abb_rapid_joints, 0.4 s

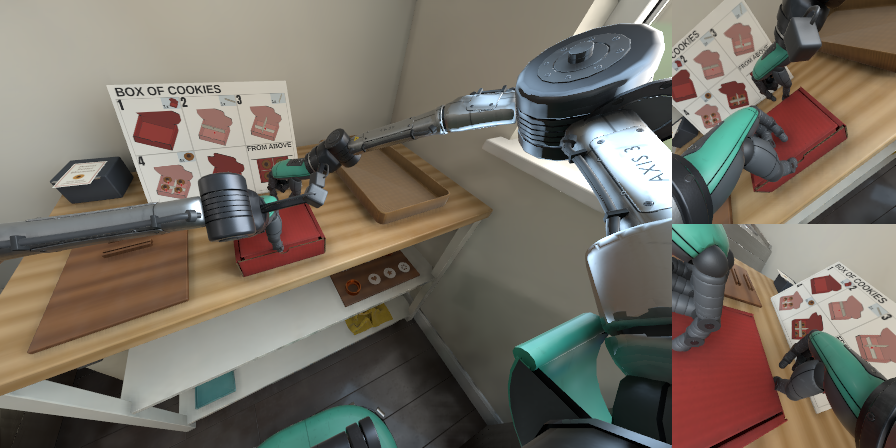R joints 120 32 -137 83 -5 17 110, 621 -69 55, 15 22 -96, 54 80 26, 7, tips 16 31 125, 15 62 126, 7 44 75, -10 41 66, -22 39 60. L joints 96 29 -94 117 46 -76 91, 472 -39 76, 5 -13 -99, -99 10 -6, 17, tips 15 -23 124, 15 -67 125, 7 -43 72, -10 -41 63, -22 -40 57. Torso joints 228. Base. Camera 143 -30 431, 66 -27 -70, -34 -94 5
T_ROB_R: MoveAbsJ [119.7,31.5,-136.7,83.2,-4.5,17.3,109.9], vmax, fine, tool0;
T_ROB_R: g_MoveTo 6.6;
T_ROB_R: Set_thumb [15.9,31.2,124.7];
T_ROB_R: Set_index [15.4,61.9,125.9];
T_ROB_R: Set_middle [6.7,43.5,74.6];
T_ROB_R: Set_ring [-10.2,40.6,66.3];
T_ROB_R: Set_little [-21.6,38.9,59.6];
T_ROB_L: MoveAbsJ [96.1,29.3,-93.9,117.0,45.9,-76.4,90.6], vmax, fine, tool0;
T_ROB_L: g_MoveTo 17.2;
T_ROB_L: Set_thumb [15.2,-22.8,124.4];
T_ROB_L: Set_index [15.2,-67.0,125.0];
T_ROB_L: Set_middle [6.6,-43.1,71.5];
T_ROB_L: Set_ring [-9.8,-40.5,63.4];
T_ROB_L: Set_little [-21.5,-39.6,57.3];
Set_torso [228.2];
Set_base [0.0,0.0,0.0];

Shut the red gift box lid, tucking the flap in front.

T_ROB_R: MoveAbsJ [119.8,31.6,-136.7,83.3,-4.5,17.1,109.9], vmax, fine, tool0;
T_ROB_R: g_MoveTo 6.0;
T_ROB_R: Set_thumb [15.9,32.2,124.7];
T_ROB_R: Set_index [15.3,61.9,125.9];
T_ROB_R: Set_middle [6.6,43.6,74.1];
T_ROB_R: Set_ring [-10.2,40.7,65.8];
T_ROB_R: Set_little [-21.1,39.1,59.1];
T_ROB_L: MoveAbsJ [96.3,29.1,-95.6,116.9,45.0,-75.4,91.7], vmax, fine, tool0;
T_ROB_L: g_MoveTo 17.9;
T_ROB_L: Set_thumb [15.2,-23.8,124.4];
T_ROB_L: Set_index [15.3,-71.1,125.9];
T_ROB_L: Set_middle [6.6,-43.1,73.5];
T_ROB_L: Set_ring [-9.8,-40.5,65.4];
T_ROB_L: Set_little [-21.5,-39.6,59.3];
Set_base [0.0,-0.1,0.0];
